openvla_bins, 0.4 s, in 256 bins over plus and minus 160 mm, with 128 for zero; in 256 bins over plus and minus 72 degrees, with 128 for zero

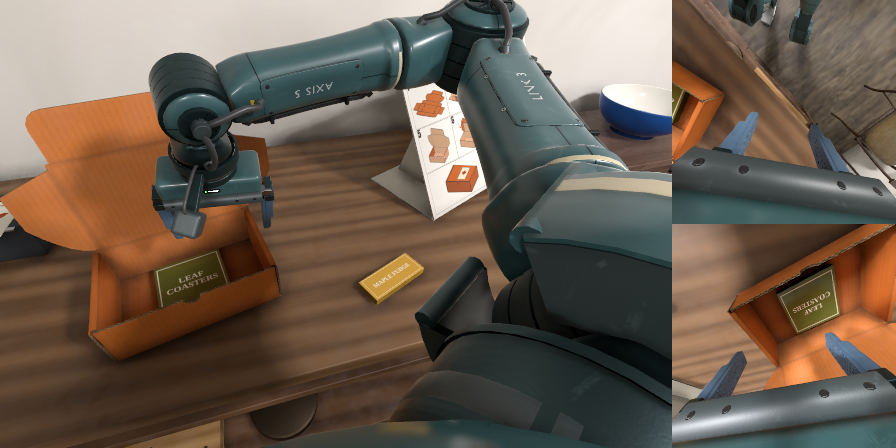R -161 -1 470, -15 53 83, -96 12 -25, 110. L -385 167 278, 6 76 65, -64 53 -55, 70. Base. Head -45 42. Camera 448, 0 -74 -67

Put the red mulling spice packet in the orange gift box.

216 105 133 119 148 158 255 128 128 128 128 128 128 162 128 128 128 128 128
